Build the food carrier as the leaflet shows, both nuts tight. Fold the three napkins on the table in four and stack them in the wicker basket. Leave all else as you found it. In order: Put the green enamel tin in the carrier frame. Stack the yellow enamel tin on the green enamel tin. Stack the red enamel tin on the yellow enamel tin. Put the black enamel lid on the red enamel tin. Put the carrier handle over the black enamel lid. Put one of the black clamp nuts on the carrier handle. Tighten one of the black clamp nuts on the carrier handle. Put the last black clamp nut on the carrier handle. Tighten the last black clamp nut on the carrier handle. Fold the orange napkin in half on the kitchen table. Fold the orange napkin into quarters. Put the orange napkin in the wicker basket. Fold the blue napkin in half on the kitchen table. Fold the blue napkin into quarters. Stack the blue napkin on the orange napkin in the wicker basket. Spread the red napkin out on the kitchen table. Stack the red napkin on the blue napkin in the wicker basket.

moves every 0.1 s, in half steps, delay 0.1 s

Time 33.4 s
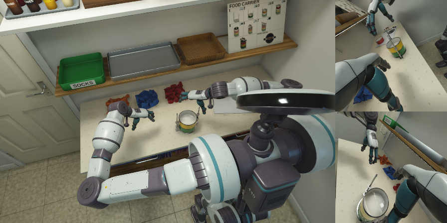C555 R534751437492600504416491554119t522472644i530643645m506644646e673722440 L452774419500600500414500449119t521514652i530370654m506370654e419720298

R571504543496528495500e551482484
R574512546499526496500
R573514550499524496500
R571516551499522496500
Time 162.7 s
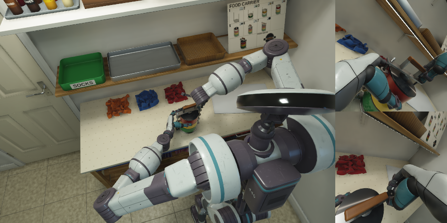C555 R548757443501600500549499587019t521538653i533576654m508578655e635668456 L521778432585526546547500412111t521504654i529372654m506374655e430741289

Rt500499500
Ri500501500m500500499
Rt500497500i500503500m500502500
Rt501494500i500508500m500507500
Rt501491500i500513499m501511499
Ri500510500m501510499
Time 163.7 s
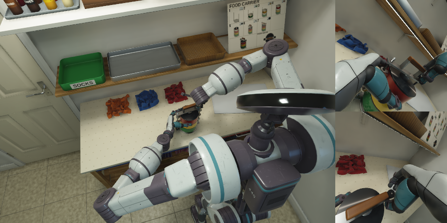C555 R547757443501600500548500588043t521527653i534590654m509590655e635668456 L521778432585526546547500412111t521504654i529372654m506374655e430741289

R503500501501468502500e526480497
R504500499499438503500
R504500499498414501500e581464488
R504500499498404501500
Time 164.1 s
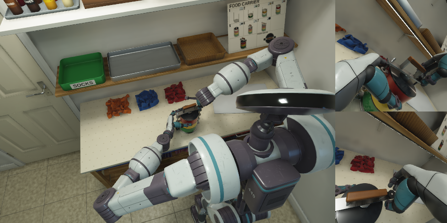C555 R547757443501600500518500598043t521526653i534589654m509589654e641664456 L521778432585526546547500412111t522504654i529372654m506374655e430741289

R502498499499402503500e606472477
R502500499499402504500e611474471
R501498502499404504500
R503498501497426503500
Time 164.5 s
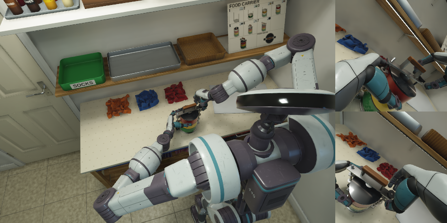C555 R548757443502600501449500586043t521526653i534589654m509589654e660657452 L521778432585526546547500412111t521504654i529372654m506374655e430741289

R504498501497452503500e551486482
R503498501497476503500
R500500500499490503500
Lt500487502i501508503m499505501
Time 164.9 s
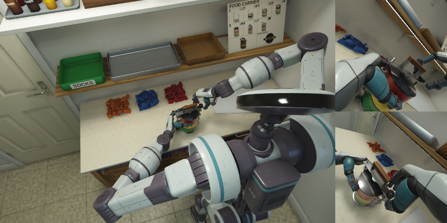C555 R548757443501600501425500566043t521526653i534589654m509589654e671654448 L521778432585526546547500412111t522504654i529372654m506374655e430741290

Rt500501500i500499500m500499500
Rt500504500i500496500m500496500
hold
Rt500504500i500496500m500496500
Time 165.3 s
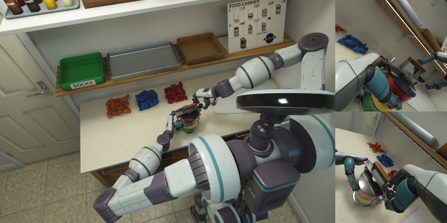C555 R548757443500600500425500566039t521528653i534587654m509587654e672654448 L521778432585526546547500412111t522504654i530372654m506374655e430741289

Rt500503500i500496500m500496500
Rt500503500i500496500m500496500
Rt500503500i500496500m500496500
Rt500504500i500496500m500496500
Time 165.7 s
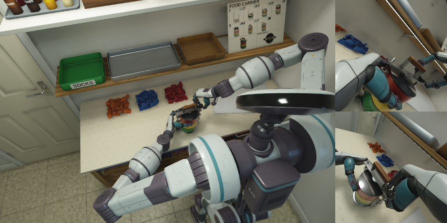C555 R548757443500600500425500566031t521532653i534583654m509583654e672655448 L521778432585526546547500412111t522504654i530372654m506374655e430741290

Rt500504500i500496500m500496500
Rt500504500i500496500m500496500
Rt500499500i500495500m500496500
Ri500498500m500501500
Rt501509498i499497499m500496499
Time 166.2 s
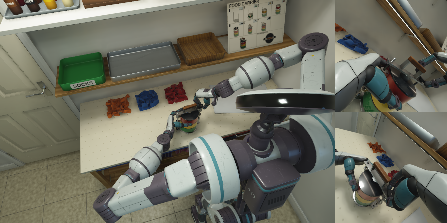C555 R548757443500600500425500566023t522534653i534577655m509578655e672655448 L521778432585526546547500412111t521504654i530372654m506374655e430741290

Rt502520495i498493498m499493497
R500500500500504500500t502521494i498493497m499492496
R500500500500516500500t501518495m499493497
R498500501500528500500i499492497m500492497
R498500501500536500500e472510512
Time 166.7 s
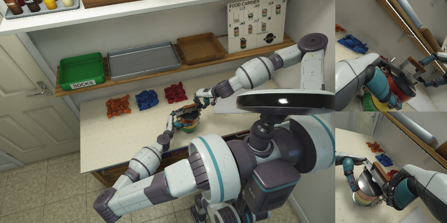C555 R548757443500600500426500567020t522537653i533577654m509577654e671655448 L521778432585526546547500412111t522504654i530372654m505374655e430741290

R498500501500538500500t502518495i499491498m500491497
R498500501502538499500t502521494i499490497m500490496
R498500501502536499500t502524493i498489497m499489496
R498500501499536498500t503525492m499488495e458504513
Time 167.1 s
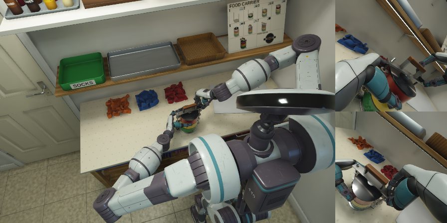C555 R548757443500600500446500584019t521537653i534576654m509577654e665658451 L521778432585526546547500412111t521504654i530372654m505374655e430741290

R498500501499538498500
R498500501502538499500i498489496
R498500501502538499500e453506511
R498500501501536497500
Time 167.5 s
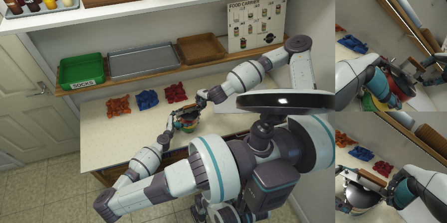C555 R548757443500600500470500595019t521538653i533576654m508577654e657661453 L521778432585526546547500412111t521504654i530372654m505374655e430741290

R498500501499536498500
R498500501499538498500
R498500501502538499500e454508508 Li499508502m501506500
R498500501502536499500
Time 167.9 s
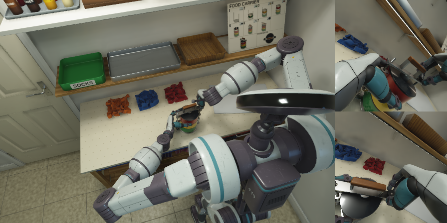C555 R548757443500600500500500600019t521538653i533576654m508577654e649663455 L521778432585526546547500412111t521504654i530372654m505374655e430741290

R498500501499536498500
R498500501499538498500
R497500499501538497500e460512506
R496500499502538499500
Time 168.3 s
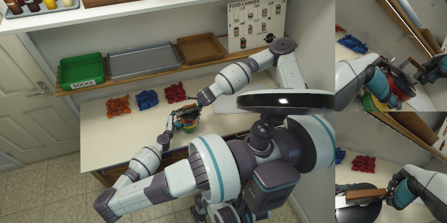C555 R548757443500600500524500597019t521538653i533576654m508577654e641666456 L521778432585526546547500412111t521504654i529372654m506374655e430741290

R496500499500534500500e462494501
R498498501499522498500
R497498499499508498500
hold
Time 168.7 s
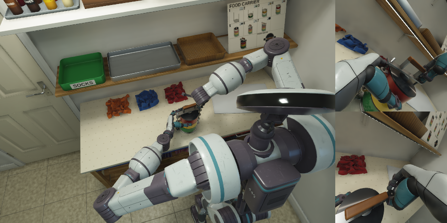C555 R548757444500600500548500588018t521538653i534576654m508577654e635666456 L521778432585526546547500412111t521504654i529372654m506374655e430741289

hold
Rt502518494i499491497m500491496
Rt500506499i500497499m500497499
Rt500499500i500501500m500501500
hold
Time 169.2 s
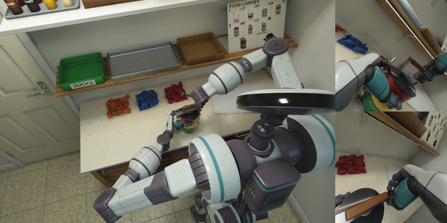C555 R548757443500600500549500587020t521538653i534577654m508578654e634666456 L521778432585526546547500412111t521504654i529372654m506374655e430741289

R498500501t500499500i499501500
Rt500499500m500500499
Rt500497500i500503500m500502500
Rt500493500i500508500m500507500
Rt501491500i500513500m501511500
Ri500509500m501510500
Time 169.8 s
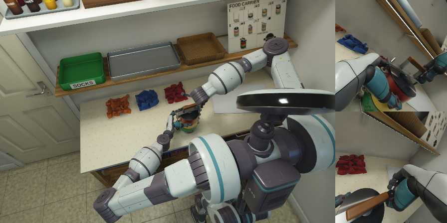C555 R547757443500600500549500587031t521532653i534583654m508584654e634666456 L521778432585526546547500412111t521504654i529372654m506374655e430741289

Ri500504500m501504500
Rt500499500
R502500499500498500500
R502500499500484500500m500499500
R503500501500466500500e526482497
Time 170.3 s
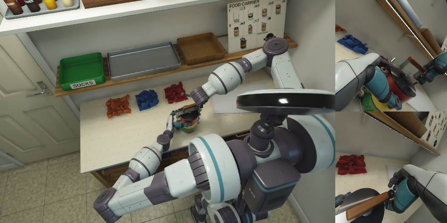C555 R547757443500600500548500588043t521527653i534590654m509590654e634666456 L521778432585526546547500412111t521504654i529372654m506374655e430741289

R503498501501440502500
R502498499499416503500e579464489
R504500499498404501500
R504500499499402503500e608472476
